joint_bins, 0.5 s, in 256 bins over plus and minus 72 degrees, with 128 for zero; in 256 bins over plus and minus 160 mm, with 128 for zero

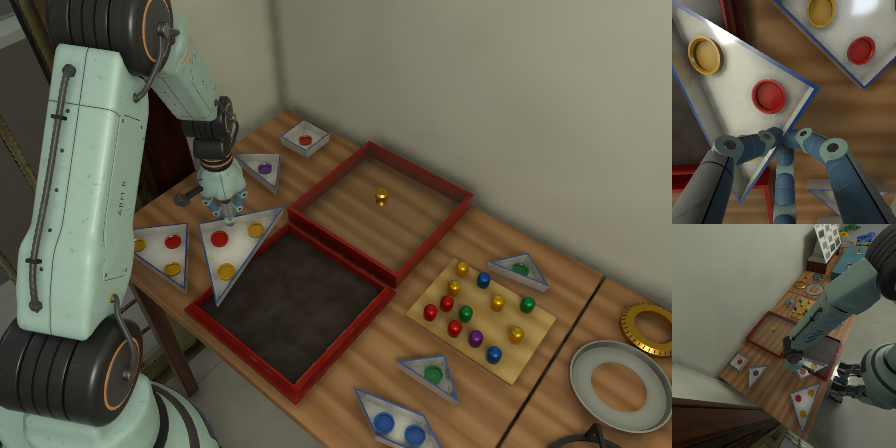R joints -30 32 112 -6 30 -21, 378 234 99, -1 1 -100, 56 83 0, 0, tips 0 -9 146, 4 4 146, -5 5 145. Torso joints 276. Base. Camera -60 -417 920, 51 43 -75, 63 -77 -1

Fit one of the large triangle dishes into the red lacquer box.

145 120 146 142 120 157 61 128 128 128 128 128 128 128 128 128 128 128 128 128
